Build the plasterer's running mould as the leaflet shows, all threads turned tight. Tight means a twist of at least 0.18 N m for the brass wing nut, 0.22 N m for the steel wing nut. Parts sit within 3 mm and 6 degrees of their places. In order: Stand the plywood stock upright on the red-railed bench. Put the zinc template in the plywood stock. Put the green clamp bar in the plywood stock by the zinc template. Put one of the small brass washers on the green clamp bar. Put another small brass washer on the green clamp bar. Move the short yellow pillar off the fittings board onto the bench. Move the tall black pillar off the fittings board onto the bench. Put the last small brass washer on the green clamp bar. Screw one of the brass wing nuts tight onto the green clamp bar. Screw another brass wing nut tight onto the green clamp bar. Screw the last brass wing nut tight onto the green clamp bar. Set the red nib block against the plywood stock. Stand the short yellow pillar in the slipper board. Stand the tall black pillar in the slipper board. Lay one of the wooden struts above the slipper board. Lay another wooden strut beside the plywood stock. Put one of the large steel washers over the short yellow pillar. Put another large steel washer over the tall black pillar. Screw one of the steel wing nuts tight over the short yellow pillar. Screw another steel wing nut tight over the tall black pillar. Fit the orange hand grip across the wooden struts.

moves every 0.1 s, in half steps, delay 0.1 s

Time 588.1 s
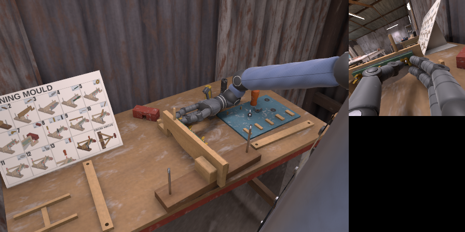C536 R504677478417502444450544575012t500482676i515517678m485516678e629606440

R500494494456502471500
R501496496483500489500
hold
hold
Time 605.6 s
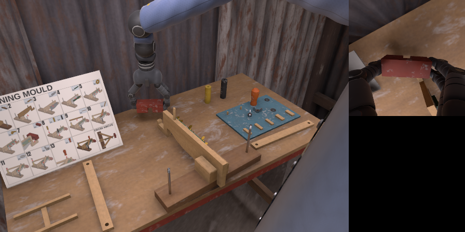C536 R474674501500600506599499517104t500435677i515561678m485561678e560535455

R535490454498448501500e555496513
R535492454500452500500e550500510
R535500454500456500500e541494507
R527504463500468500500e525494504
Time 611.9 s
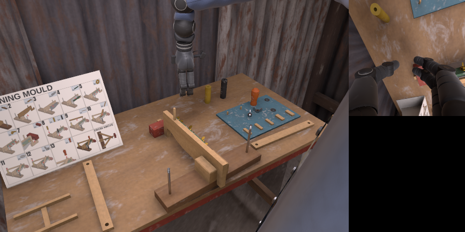C536 R508659511499600502504502400030t500472675i515525677m485525677e600539460

R531494529498578501500e504502501
R533494529498576501500e503498501
R529492530500576500500e498490501
R531496529500576500500t500499500
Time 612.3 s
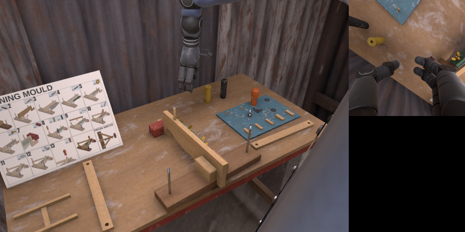C536 R516659519499600502443501418037t500470676i515529678m485529678e602537460

R532498531500576500500
R535498533498576501500e501508502
R536500532498576501500e494496500
R537496534500578500500
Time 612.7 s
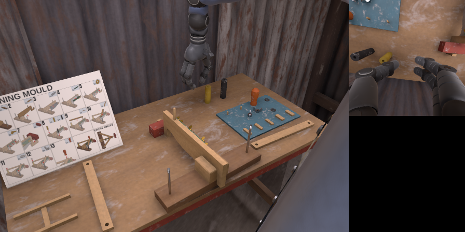C536 R523659527500600501407500463037t500469676i515529678m485529678e604538460

R537500534500578500500
R540506537500574500500e492512501
R541512539500572500500e486506503
R538516536500566500500
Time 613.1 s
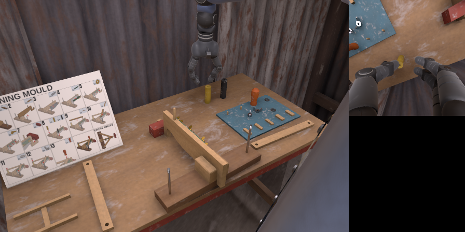C536 R532661535500600500401500517038t500469676i515529678m485529678e604540460

R530524526500548500500
R519526517502526499500
R508518506502510499500
hold
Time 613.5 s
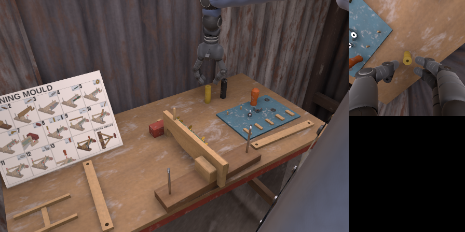C536 R536666539500600500406500534038t500469676i515529678m485529678e604545460

hold
hold
R501516496
R502534495501502497500
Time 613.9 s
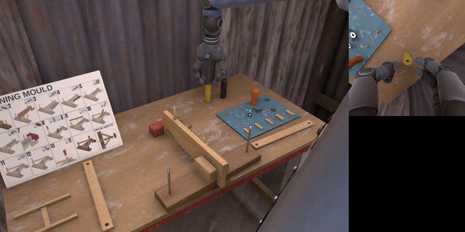C536 R536669538501600501406500534038t500469676i515529678m485529678e604546460

R501540496
R497530499
R499526496
R501522496
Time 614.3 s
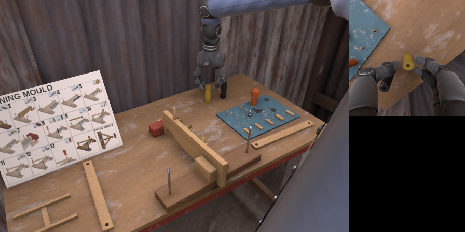C536 R536676539502600501406501535038t500469676i515529678m485529678e602550460

R501510496
Rt500504500i500496500m500496500
Ri500495500m500495500
Rt500504500i500495500m500495500
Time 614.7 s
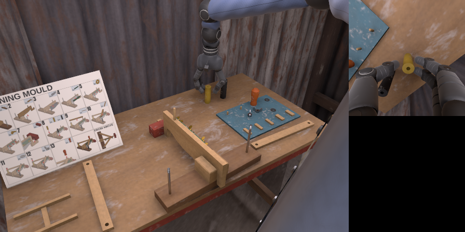C536 R536678538501600501406501535032t500472676i515527678m485526678e601551460

Rt500504500i500495500m500495500
Rt500504500i500495500m500495500
Rt500504500i500495500m500495500
Rt500504500i500495500m500495500
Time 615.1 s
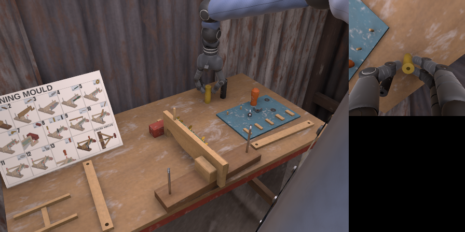C536 R536678539501600501406501535022t500476676i515521678m485521678e601551460

Rt500504500i500495500m500495500
Rt500501500i500499500m500499500
Rt500509496i500493497m500493497
Rt500519492i500486494m500486494
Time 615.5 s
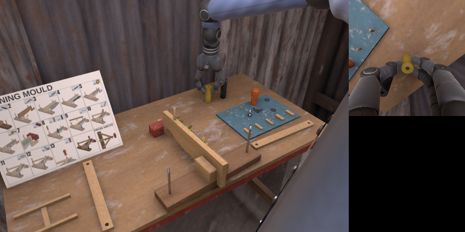C536 R536678538501600501406501535017t500479676i515519678m485518678e601551460

Rt500525488i500481491m500481491
Rt500523490i500481492m500483493
Rt500523490i500480492
hold
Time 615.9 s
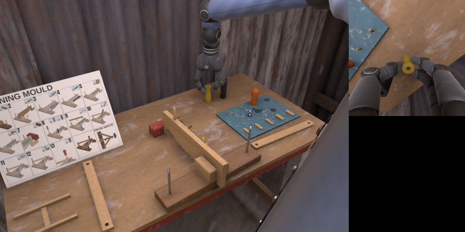C536 R536678538501600501406501535014t500481675i515518678m485516677e601551460

hold
R501476497
R501454497
R499434496e498470501
R497424492500498500500e500464500
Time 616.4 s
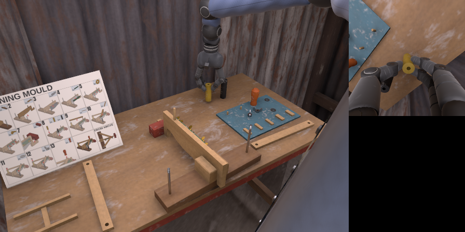C536 R536672539501600501406501535014t500481675i515518678m485516677e604547460

R493414481498492501500e504456501
R489410463498486501500e508438499
R480420435499480498500e518438496
R471432409499474498500e528454495
